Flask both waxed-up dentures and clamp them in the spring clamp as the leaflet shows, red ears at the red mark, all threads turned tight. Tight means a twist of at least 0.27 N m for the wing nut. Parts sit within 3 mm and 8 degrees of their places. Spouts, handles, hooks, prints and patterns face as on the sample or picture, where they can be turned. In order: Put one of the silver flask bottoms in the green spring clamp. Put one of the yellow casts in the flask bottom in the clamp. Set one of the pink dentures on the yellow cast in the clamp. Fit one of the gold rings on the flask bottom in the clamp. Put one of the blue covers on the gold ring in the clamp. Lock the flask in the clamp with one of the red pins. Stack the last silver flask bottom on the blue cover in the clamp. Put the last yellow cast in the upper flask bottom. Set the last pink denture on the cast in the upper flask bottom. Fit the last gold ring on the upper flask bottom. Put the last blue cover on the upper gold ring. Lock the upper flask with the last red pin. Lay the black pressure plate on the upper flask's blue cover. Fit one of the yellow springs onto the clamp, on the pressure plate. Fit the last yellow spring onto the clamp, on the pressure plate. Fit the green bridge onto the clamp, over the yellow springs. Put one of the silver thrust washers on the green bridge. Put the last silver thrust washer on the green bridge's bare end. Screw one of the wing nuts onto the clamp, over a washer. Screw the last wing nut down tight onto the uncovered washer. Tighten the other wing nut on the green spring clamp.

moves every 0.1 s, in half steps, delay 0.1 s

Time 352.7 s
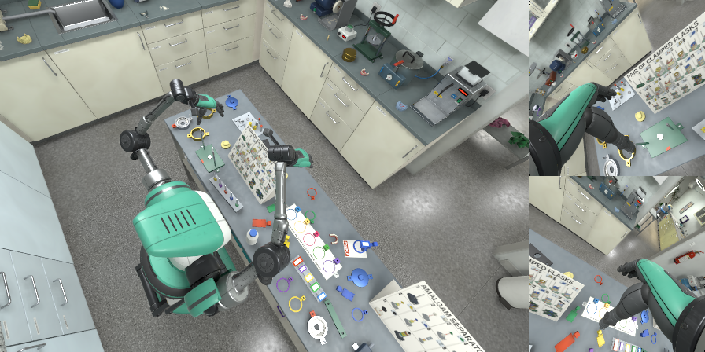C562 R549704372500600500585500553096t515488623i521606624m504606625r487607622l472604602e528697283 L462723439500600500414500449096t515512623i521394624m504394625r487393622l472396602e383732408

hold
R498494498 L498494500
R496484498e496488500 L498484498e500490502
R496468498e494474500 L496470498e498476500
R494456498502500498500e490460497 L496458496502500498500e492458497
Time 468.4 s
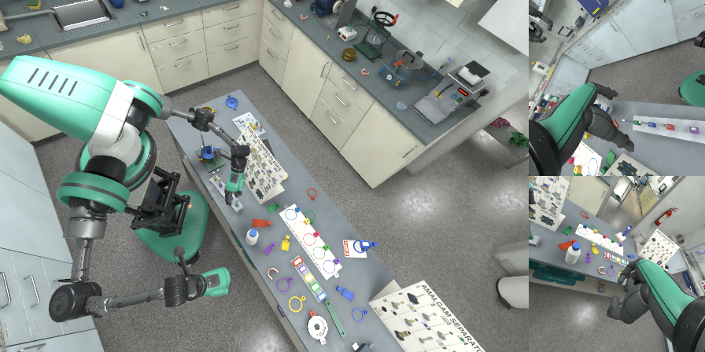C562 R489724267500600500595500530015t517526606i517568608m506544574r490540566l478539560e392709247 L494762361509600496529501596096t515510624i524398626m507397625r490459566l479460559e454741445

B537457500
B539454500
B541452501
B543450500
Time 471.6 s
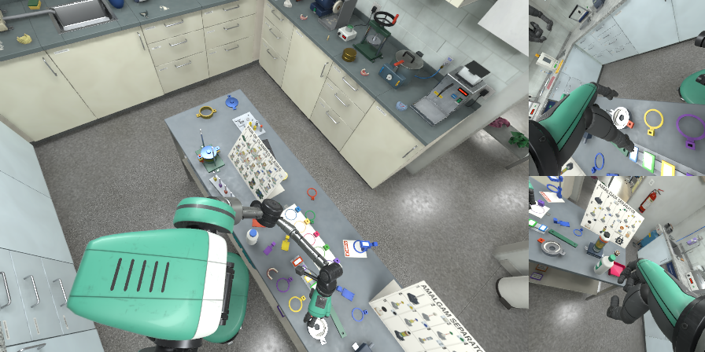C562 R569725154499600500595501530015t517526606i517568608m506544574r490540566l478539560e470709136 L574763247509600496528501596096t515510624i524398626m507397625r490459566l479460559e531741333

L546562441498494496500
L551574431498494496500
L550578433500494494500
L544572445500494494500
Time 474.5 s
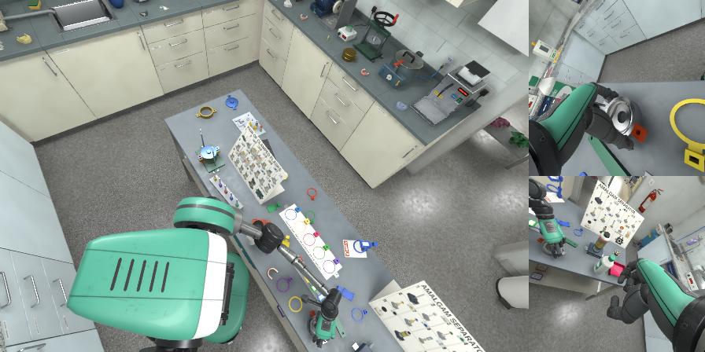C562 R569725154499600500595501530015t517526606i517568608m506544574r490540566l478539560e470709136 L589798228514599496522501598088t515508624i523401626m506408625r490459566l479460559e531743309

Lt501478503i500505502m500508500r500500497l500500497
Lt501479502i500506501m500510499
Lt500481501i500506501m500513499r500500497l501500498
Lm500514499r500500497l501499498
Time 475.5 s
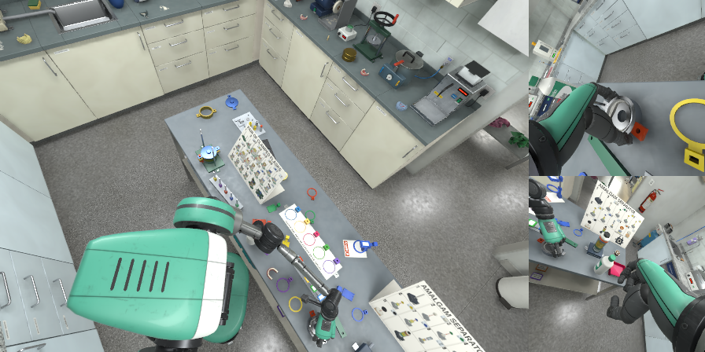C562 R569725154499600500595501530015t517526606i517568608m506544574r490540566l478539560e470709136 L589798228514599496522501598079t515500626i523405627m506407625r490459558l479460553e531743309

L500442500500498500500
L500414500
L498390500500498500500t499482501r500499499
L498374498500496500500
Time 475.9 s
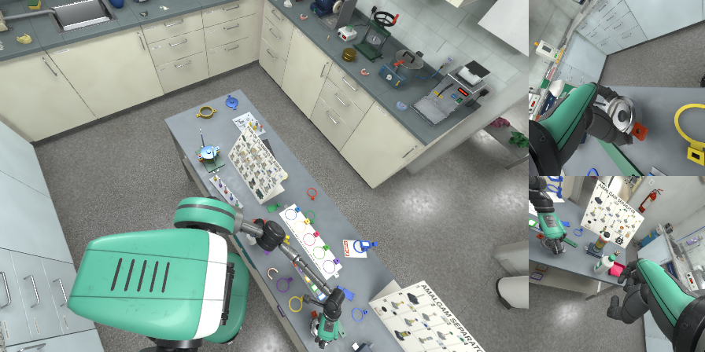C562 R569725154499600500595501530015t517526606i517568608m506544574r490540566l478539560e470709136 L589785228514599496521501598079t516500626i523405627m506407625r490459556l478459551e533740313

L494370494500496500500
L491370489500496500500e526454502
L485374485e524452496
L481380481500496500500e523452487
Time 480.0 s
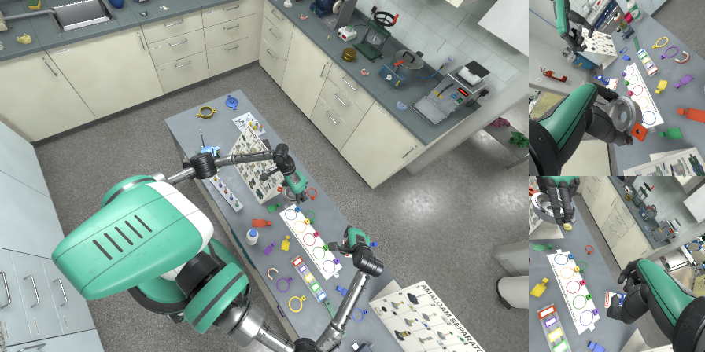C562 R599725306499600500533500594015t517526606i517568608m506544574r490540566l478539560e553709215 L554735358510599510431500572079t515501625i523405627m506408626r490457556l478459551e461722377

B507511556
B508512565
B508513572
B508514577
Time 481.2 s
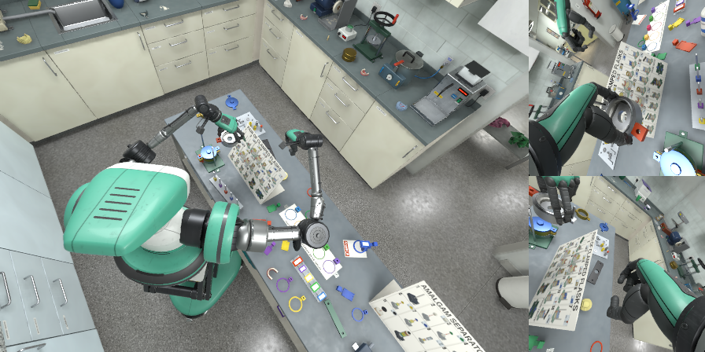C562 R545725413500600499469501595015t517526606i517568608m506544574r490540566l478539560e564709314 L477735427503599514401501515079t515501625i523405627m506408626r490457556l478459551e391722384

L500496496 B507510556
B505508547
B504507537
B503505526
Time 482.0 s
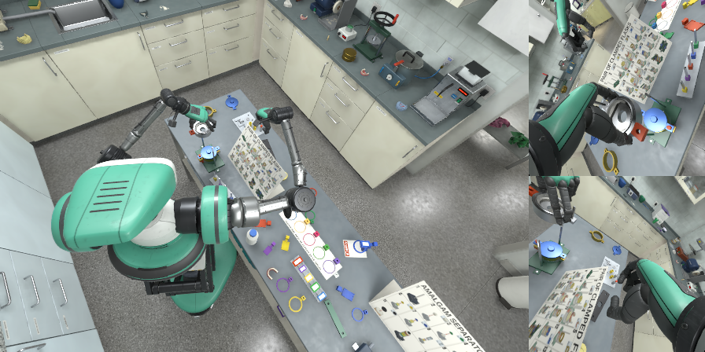C562 R521725432500600499454501589015t517526606i517568608m506544574r490540566l478539560e556709338 L452735434501599514400501499079t515501625i523405627m506408626r490457556l478459551e374723378

hold
hold
hold
L502516498
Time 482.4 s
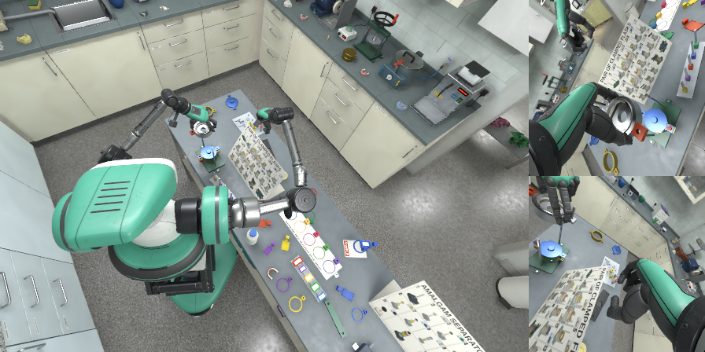C562 R521725432500600499454501589015t517526606i517568608m506544574r490540566l478539560e556709338 L452735434501599514400501499079t515501625i523405627m506408626r490457556l478459551e374722378

L504540496
L506572494
L508596493502500500500
L506614494502498502500
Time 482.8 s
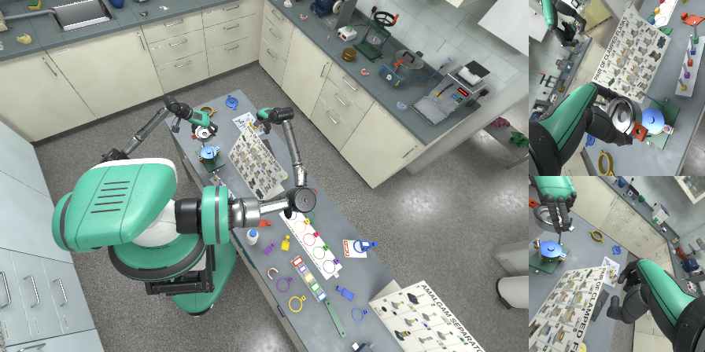C562 R521725432500600499454501589015t517526606i517568608m506544574r490540566l478539560e556709338 L454749433500599515400501499079t515501625i523405627m506408626r490457556l478459551e373730375

L504614496
L502600498
L500580498
L498552498
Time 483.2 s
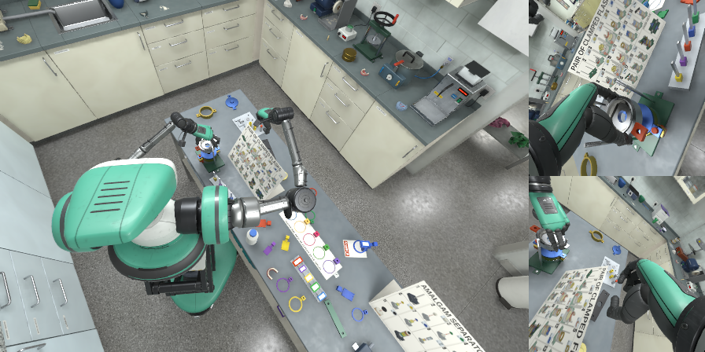C562 R521725432500600499454501589015t517526606i517568608m506544574r490540566l478539560e556709338 L454770433499599515400500498079t515501625i523405627m506408626r490457556l478459551e373738371

L498532498
L500514498
L500504500
hold
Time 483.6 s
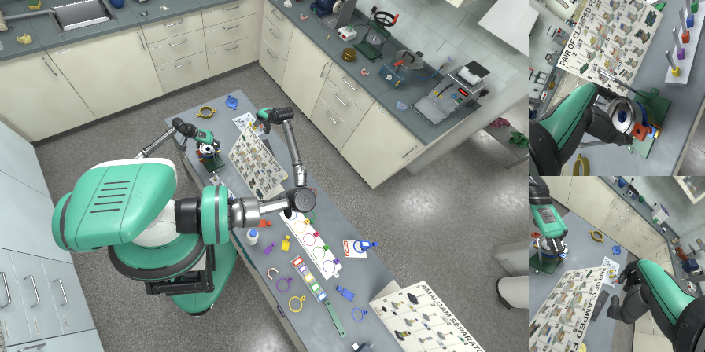C562 R521725432500600499454501589015t517526606i517568608m506544574r490540566l478539560e556709338 L454775433499599515400500498079t515501625i523405627m506408626r490457556l478459551e373740370

hold
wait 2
L500502498
L500506498
L502510498
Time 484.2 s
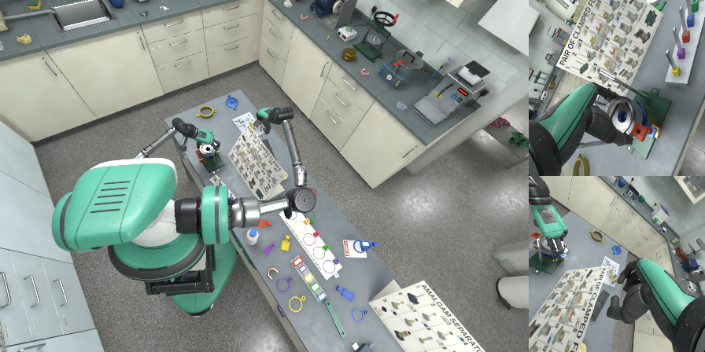C562 R521725432500600499454501589015t517526606i517568608m506544574r490540566l478539560e556709338 L454776433499599515400500498079t515501625i523405627m506408626r490457556l478459551e373740369

L502508500
L500510500500498498500
L500510500
L500510500
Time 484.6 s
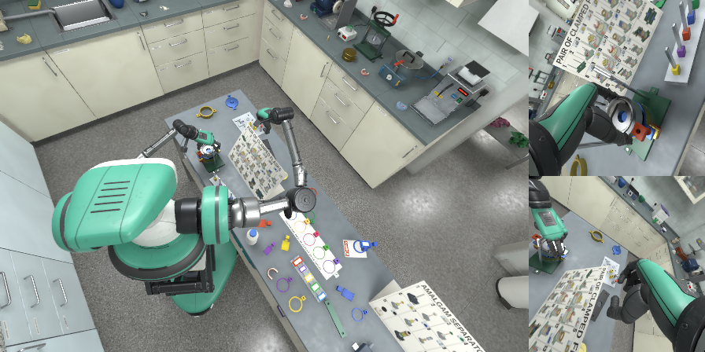C562 R521725432500600499454501589015t517526606i517568608m506544574r490540566l478539560e556709338 L455778433500599515400500497079t515501625i523405627m506408626r490457556l478459551e373741369

L500508498t499483501i498505501m501513499
L500504498
hold
hold
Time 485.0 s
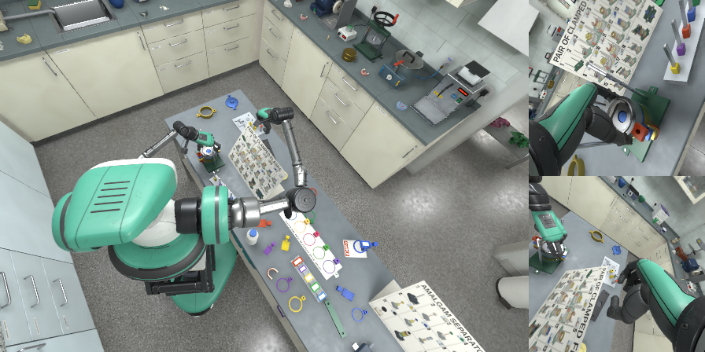C562 R521725432500600499454501589015t517526606i517568608m506544574r490540566l478539560e556709338 L455780433500599515400501497079t515501625i522405627m507408626r490457556l478459551e373742368

L500498500t499486501i500504500m500510499
Lt500495501i500501500m500504500
Lt501500500i500499500m500499500
Lt501500500i500498500m500498500
Lt500500501m500497500
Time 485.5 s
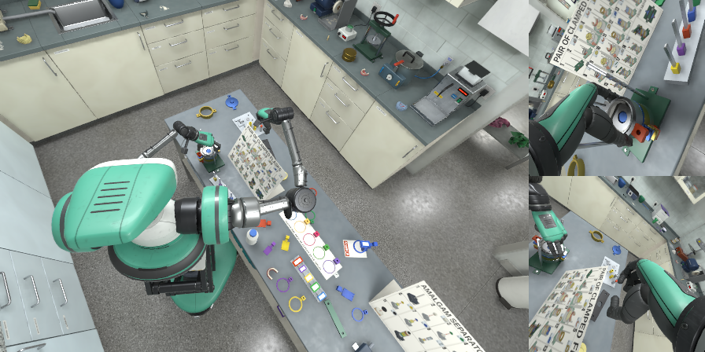C562 R521725432500600499454501589015t517526606i517568608m506544574r490540566l478539560e556709338 L455780433500599515400501497082t515503625i523405627m507408626r490457556l478459551e373742368

Lt499501500m500498500
hold
hold
Lt500502500i500498500m500496500r500501502l500501502
Lt500503500i500496499m500493500r500500504l500502505
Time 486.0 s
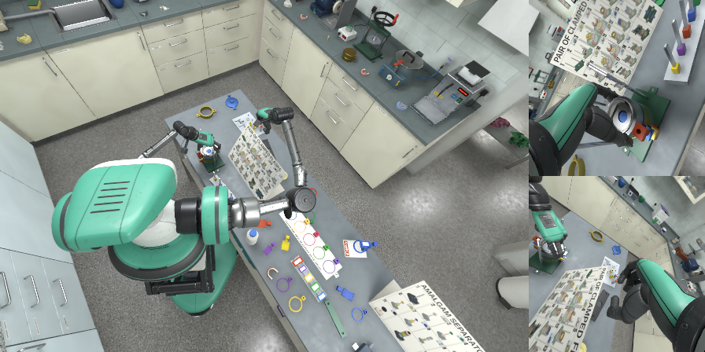C562 R521725432500600499454501589015t517526606i517568608m506544574r490540566l478539560e556709338 L455780433500599515400501497085t515504625i523403627m507404626r490457556l478459551e373742368

R500500498t500498500i500502499 L498498500t500503499i501497499r500501504l500501504
R508514495500498502500t500495500i500504499 L494482498i501497499r500502506
R517532491498496504500e505500478 L488462497500496500500t500502500i501497499r500502505l501500502
R529554484495494508500e499536480 L468444496500490500500r500502503
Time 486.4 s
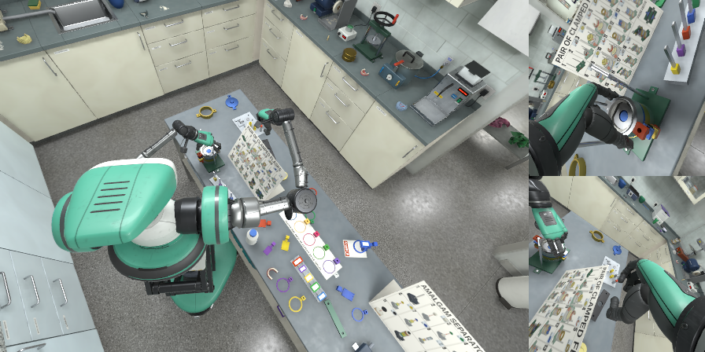C562 R523728431499600499453500588021t517522606i517572607m506544574r490540566l478539560e557708335 L453776433500599515400501496093t515508624i523402627m507398626r490460563l478460556e372741369

R539570478493492510500 L448434493498484500500r500500502
R550586471493492512500 L426426491496478500500r500500502l500500502
R558600468491490513500 L413416488496474500500
R562610464489488513500 L401410488496470500500
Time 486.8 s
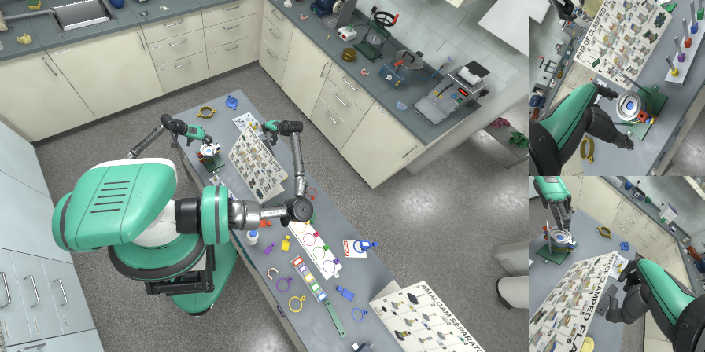C562 R533745425490599494448500585022t517521606i517572607m506544574r490540566l478539560e554723330 L440761431498599514402501481094t515508624i524401626m507398626r490460566l478460558e360740368

R564612464489488513500 L397408485494468500500l501500501
R564612466491488513500 L397410487494468500500
R564614466489488513500 L397410487494470500500
R562612468489488511500 L395412487496470500500l500501501e435466486
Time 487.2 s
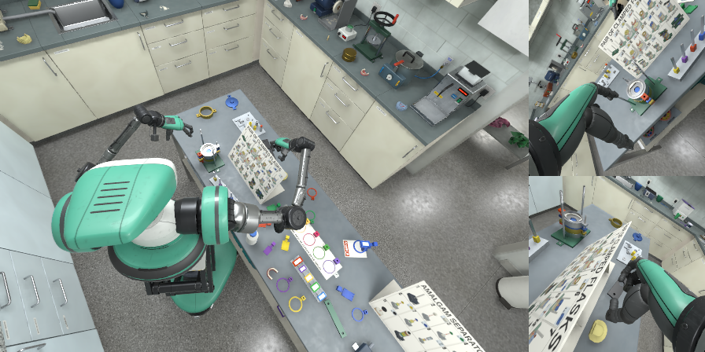C562 R545768417480597485440500580022t517521606i517572607m506544574r490540566l478539560e551732327 L418743428496599510408501460094t515508624i524401626m507398626r490460566l479460559e346736365

R560608470489490509500 L391414487496468500500
R550598473491492509500 L385422485494466498500
R537582478494492506500 L379432484494466498500
R525564486496494504500 L375444484496466498500
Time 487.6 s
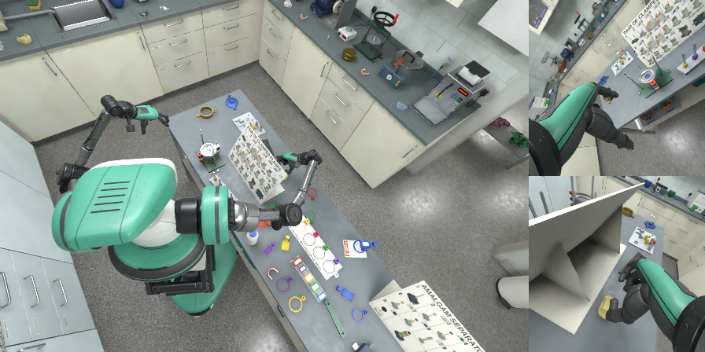C562 R555787412474594478436500577022t517521606i517572607m506544574r490540566l478539560e549735331 L398729425496600507418501442094t515508624i524401626m507398626r490460566l478461560e336731361

R512544493 L369456484496466498500
R504524498 L365470483494466498500
R500508500 L363482481496468498500
L363494481496468498500
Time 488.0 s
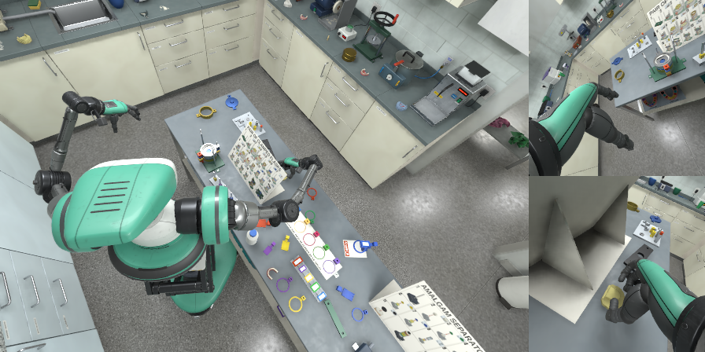C562 R557795411474594477434500575022t517521606i517572607m506544574r490540566l478539560e546737336 L371721422497600504435501424094t515508624i524401626m507398626r490460566l478461560e323727352

L363506481496468498500
L365510483498470498500
L369512484498472498500
L383510484498474498500
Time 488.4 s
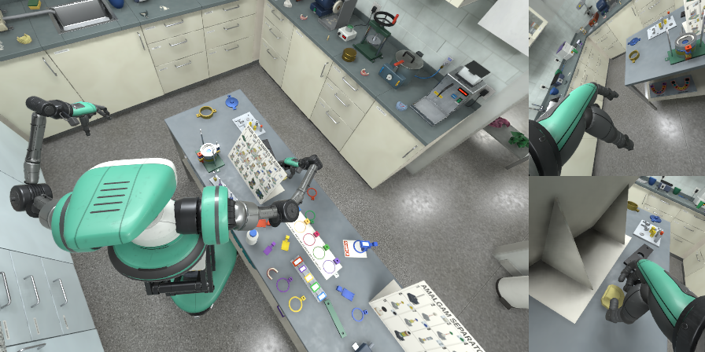C562 R557795411474594477434500575022t517521606i517572607m506544574r490540566l478539560e546737336 L343722418498600502453501412094t515508624i524401626m507398626r490460566l478461560e313725336

L403510486498476498500
L429506489498482500500
L452504493498488500500
L472502498500494500500
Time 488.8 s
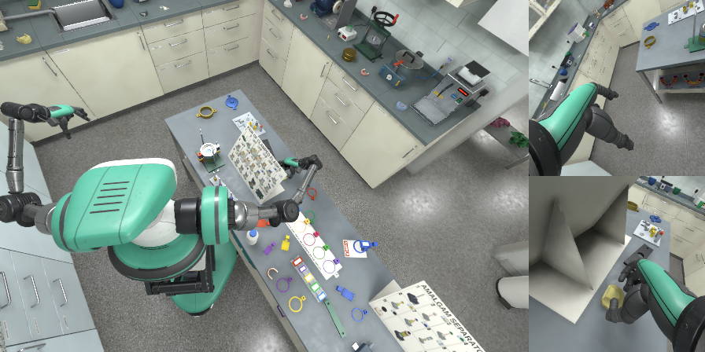C562 R557795410474594477434500575022t517521606i517572607m506544574r490540566l478539560e546737336 L324723415500600500467500405094t515508624i524401626m507398626r490460566l478461560e308722325

hold
R500500500 L498500500
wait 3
R500500500
R502500500
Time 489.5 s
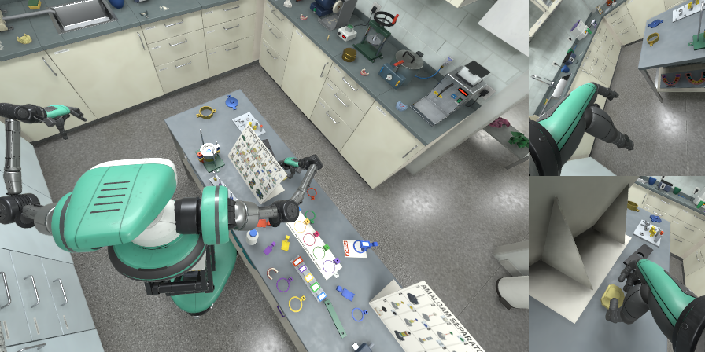C562 R557795411474594477434500575022t517521606i517572607m506544574r490540566l478539560e546737336 L322724415500600500468500405094t515508624i524401626m507398626r490460566l478461560e308722324

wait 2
R500500500
hold
R500502500
R500516498
R502530498
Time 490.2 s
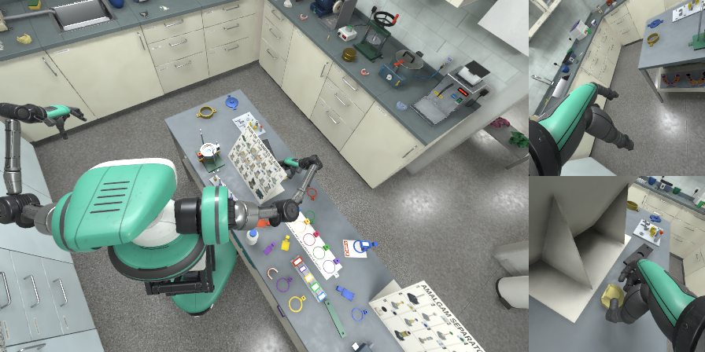C562 R557795411474594477434500575022t517521606i517572607m506544574r490540566l478539560e546737336 L322724415500600500468500405094t515508624i524401626m507398626r490460566l478461560e308722324

R502534498498500500500
R500528500
R500516500
R500506500
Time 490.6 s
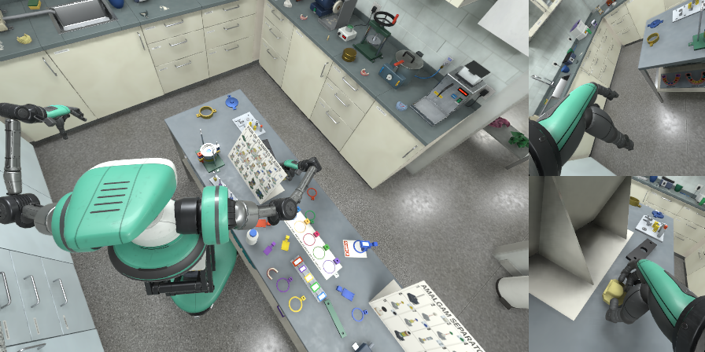C562 R557802410474593476434501575022t517521606i517572607m506544574r490540566l478539560e544739339 L323724415500600500468500405094t515508624i524401626m507398626r490460566l478461560e308722324

hold
Rt500502500i500498500
Rt500505500i500496500
Ri500496500
Ri500496500
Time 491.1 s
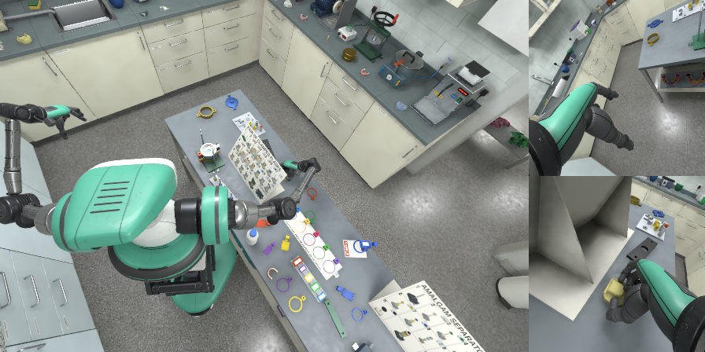C562 R557802410474593476434501575019t517523606i517570607m506544574r490540566l478539560e544739339 L322724415500600500468500405094t515508624i524401626m507398626r490460566l478461560e308722324

Rt500502500i500496500
Rt500502500i500496500
Rt501502500i500501500
Rt500500499i500498499
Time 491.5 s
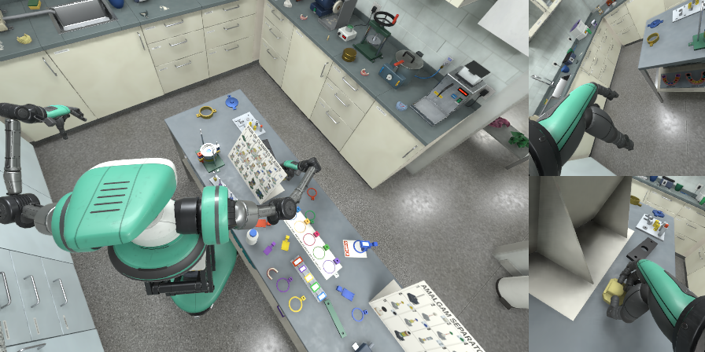C562 R557802410474593476434501575013t517526606i517566608m506544574r490540566l478539560e544739339 L322724415500600500468500405094t515508624i524401626m507398626r490460566l478461560e308722324

Rt500505498i501494497m500500497r500500498l501500498
Rt501509497i502489496r500500497
Rt501510497i502490496m500500497l501500497
Rt501511497i502489496m500500497r500500497
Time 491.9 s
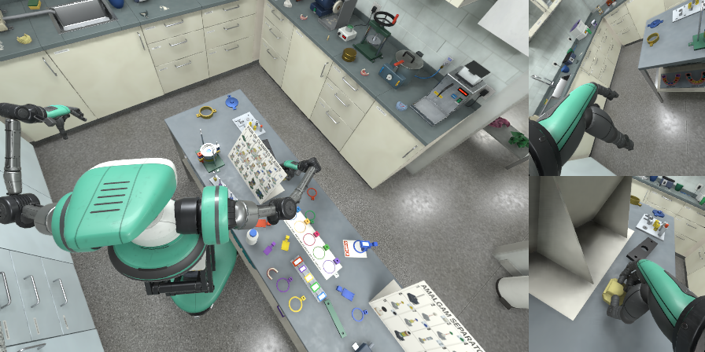C562 R557802410474593476434501575012t517527606i518565607m506544572r490540564l479539558e544739339 L322724415500600500468500405094t515508624i524401626m507398626r490460566l478461560e308722324

Rt501511496i502488495m500500497r500500497l501500497
Rm500500497r500500497
Rm500500497r500500497l500500498
R500498500m500500497r500500497l500500498
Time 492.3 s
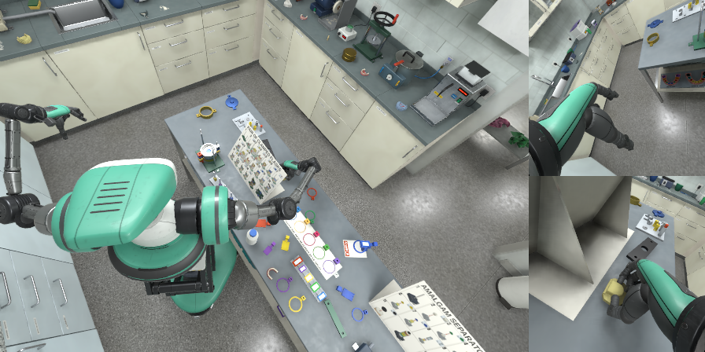C562 R557802410474593476434501575012t517528606i518565608m506544568r490540560l479539555e544739339 L322724415500600500468500405094t515508624i524401626m507398626r490460566l478461560e308722324

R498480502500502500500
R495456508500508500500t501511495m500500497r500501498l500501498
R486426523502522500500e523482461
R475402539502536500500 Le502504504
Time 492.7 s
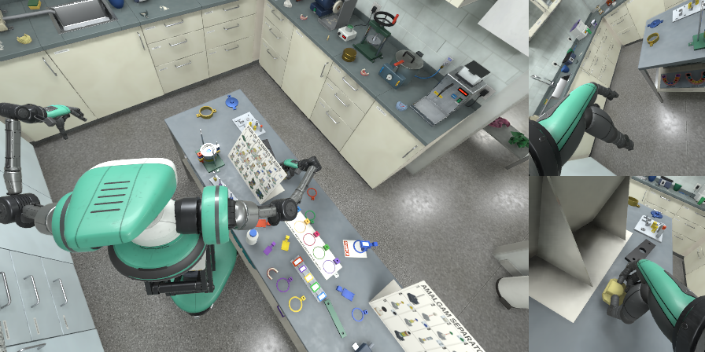C562 R557797412473594477437501578012t517528607i518565608m506544564r490541558l479540552e547737335 L323724415500600500468500405094t515508624i524401626m507398626r490460566l478461560e308722324

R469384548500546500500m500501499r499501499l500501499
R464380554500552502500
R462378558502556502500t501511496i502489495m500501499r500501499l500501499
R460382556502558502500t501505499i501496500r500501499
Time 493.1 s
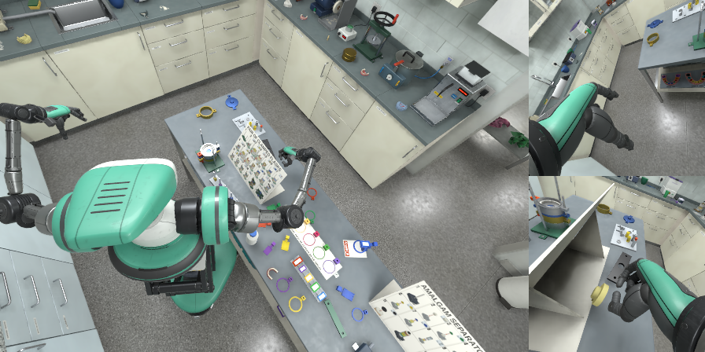C562 R551776421469594486462501592000t518536603i519555603m506544563r490541557l478541551e550733328 L322724415500600501468501405094t515508624i524401626m507398626r490460566l478461560e308723325

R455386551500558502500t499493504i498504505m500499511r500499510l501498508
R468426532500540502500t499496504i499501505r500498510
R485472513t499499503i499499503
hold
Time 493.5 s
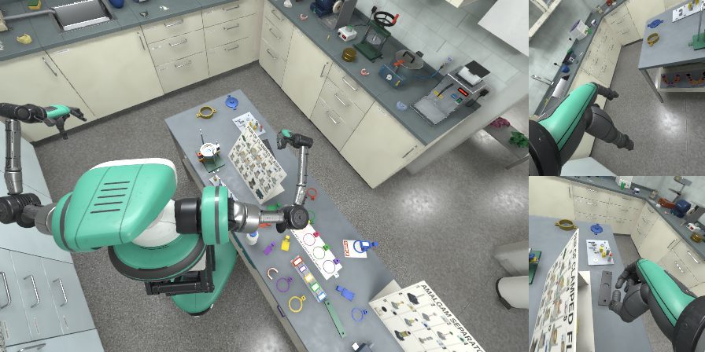C562 R543755431466594499498501600000t518535605i519555607m507543571r490540564l479539557e553728326 L322724415500600500468500405094t515508624i524401626m507398626r490460566l478461560e308723325

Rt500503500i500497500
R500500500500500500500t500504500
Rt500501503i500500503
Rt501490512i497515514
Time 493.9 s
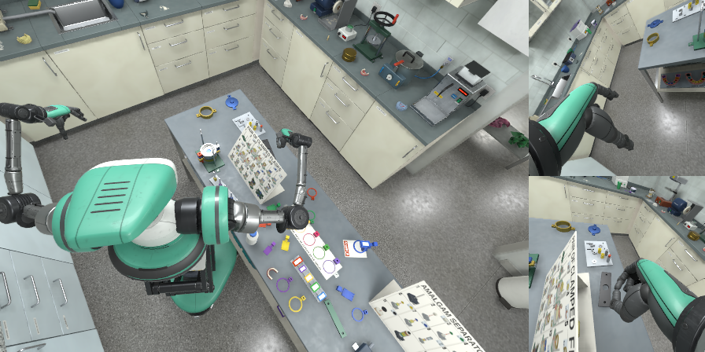C562 R543755432466594499499501600000t517539606i519552608m507544574r490540566l479539559e553728326 L323724415500600500468500405094t515508624i524401626m507398626r490460566l478461560e308723325

Rt497471518i495536518
Rt496457514i496543512
Rt500464505i499535501
Rt500480499
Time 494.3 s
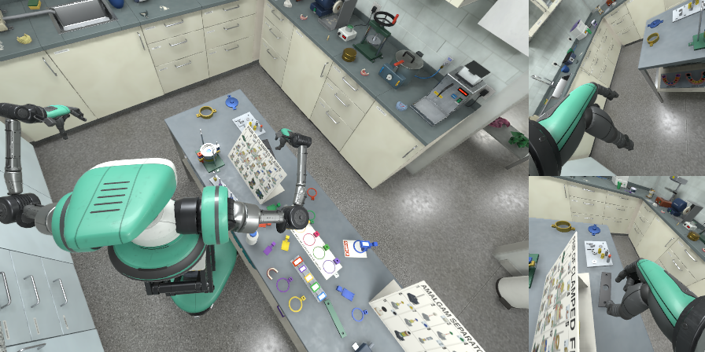C562 R543755432466594499499501600050t515503626i514593627m506544574r490540566l479539559e553728326 L322724415500600500468500405094t515508624i524401626m507398626r490460566l478461560e308723325

Rt500490498i501508498
hold
hold
hold
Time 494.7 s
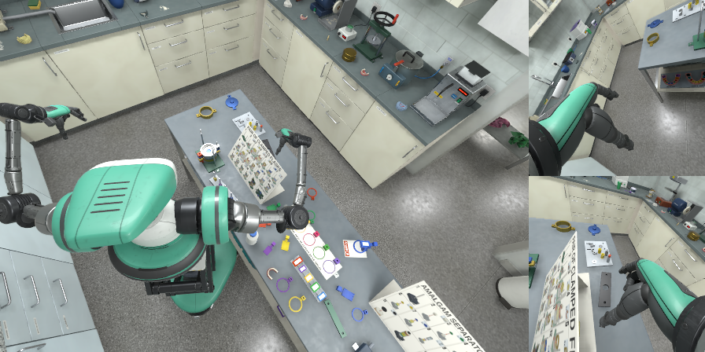C562 R543755432466594499499501600071t515489623i515606624m506544574r490540566l479539559e553728326 L322724415500600500468500405094t515508624i524401626m507398626r490460566l478461560e308723325

Rt500499500
hold
R500498500t500506502i500493502
R502486498500498504500t500512502i500487502
R504470498499496508500t500513501i500484501
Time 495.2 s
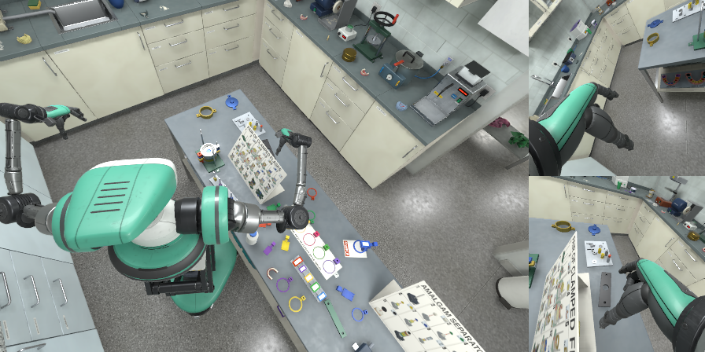C562 R543754431465594499499501600063t515493624i515598626m506544574r490540566l479539559e553727327 L322724415500600500468500405094t515508624i524401626m507398626r490460566l478461560e308723325

R508448493499494512500t500510500
R513434487499494516500i500497500
R517436479499494516500i500499500
R520448475499492516500
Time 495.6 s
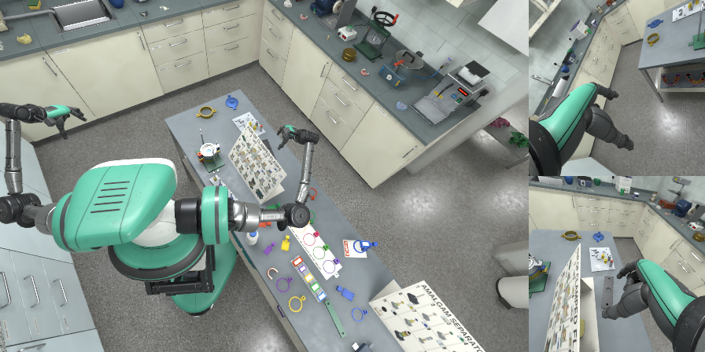C562 R545743430457590497495501600047t515504626i515589626m506544574r490540566l479539559e554725328 L322724415500600500468500405094t515508624i524401626m507398626r490460566l478461560e308723325

R517464479499494512500t500499500i500493500r500500499
R513476487499496508500i500501500r500501500
R507488492t500503500i500498500r500501500
Ri500503500r500500501
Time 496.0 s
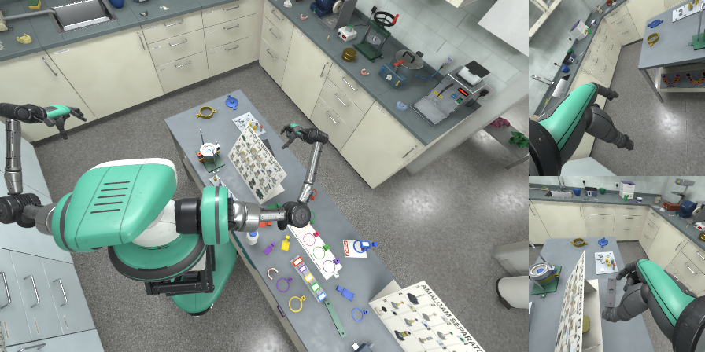C562 R548736426450587495491501600047t515503625i515587626m506544574r490541566l479539559e554724329 L323724415500600500468500405094t515508624i524401626m507398626r490460566l478461560e308723325

hold
hold
hold
Rt500499500 B494498507
B484493520
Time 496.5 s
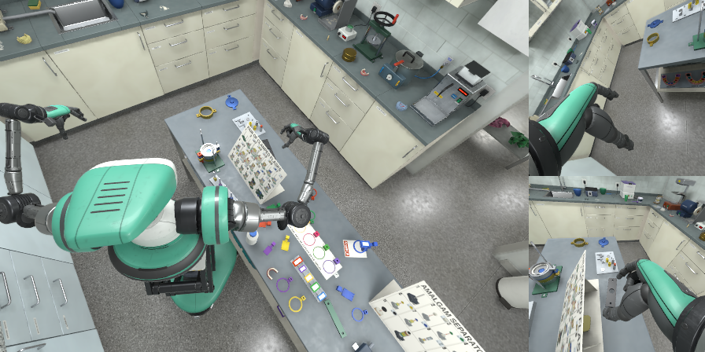C562 R548736426450587495491501600045t515506625i515588626m506544574r490540567l479539559e554724329 L322724415500600500468500405094t515508624i524401626m507398626r490460566l478461560e308723325

Li500497499 B471487536
B461482548
B453479557
B449477562
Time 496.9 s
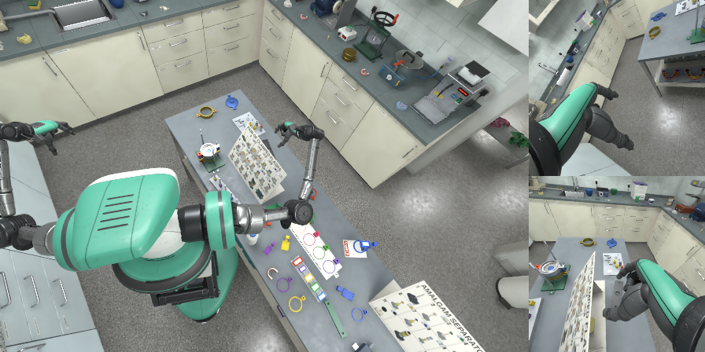C562 R539736426452587488478501598045t515505625i515588626m506544574r490540567l479539559e559724330 L317724386500600500481500402094t515508624i523401626m507398626r490460566l478461560e315723294

B449476563
B452478560
B459481552
B469486539
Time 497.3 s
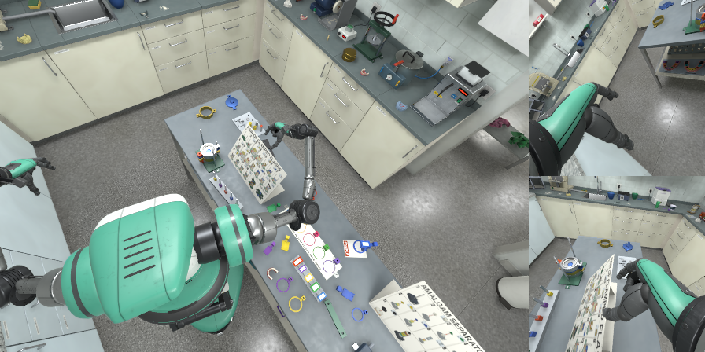C562 R530736423454587480462501592045t515505625i515588626m506544574r490540567l479539559e564724333 L318723346500600501498501400094t515508624i523401626m507398626r490460566l478461560e331723255

B481491524
hold
hold
hold
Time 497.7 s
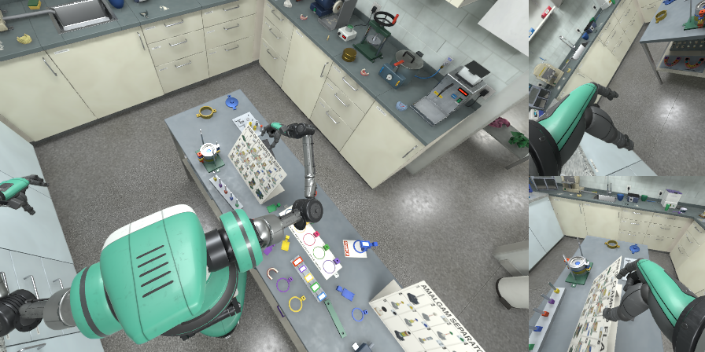C562 R527736423455587478458501591045t515505625i515588626m506544574r490540567l479539559e566724334 L319723336500600501502501400094t515508624i523401626m507398626r490460566l478461560e336723246

hold
hold
hold
hold
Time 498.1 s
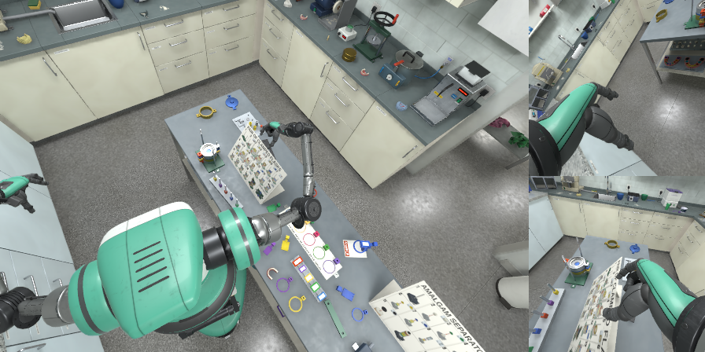C562 R527736423455587478458501591045t515505625i515588626m506544574r490540567l479539559e566724334 L318724337500600501502501400094t515508624i523401626m507398626r490460566l478461560e336723247

hold
hold
hold
R509492489495496510500
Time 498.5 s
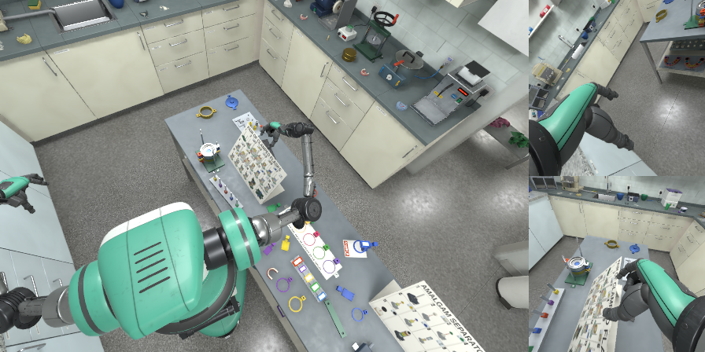C562 R527737423455587478458501591045t515505625i515588626m506544574r490540567l479539559e566724334 L318724337500600500502500400094t515508624i523401626m507398626r490460566l478461560e336723247

R518490477491492519500
R526502466486486529500
R529524460482482535500
R524560467482486529500
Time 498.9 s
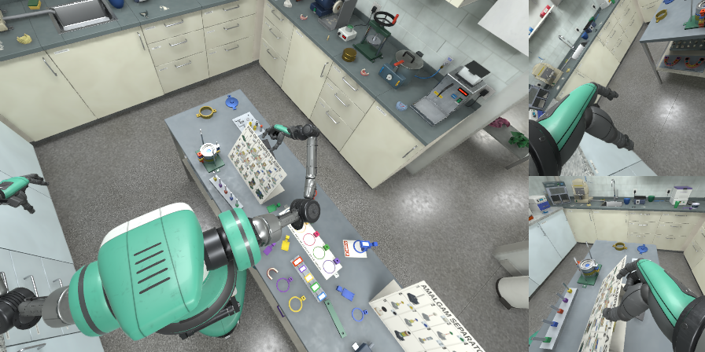C562 R530736417444577469452500588045t515505625i515588626m506544574r490540567l479539559e565726334 L318724337500600501502501400094t515508624i523401626m507398626r490460566l478461560e336723247

R515588479489490517500
R507604488493494510500
R502604494
R502612498i499499500
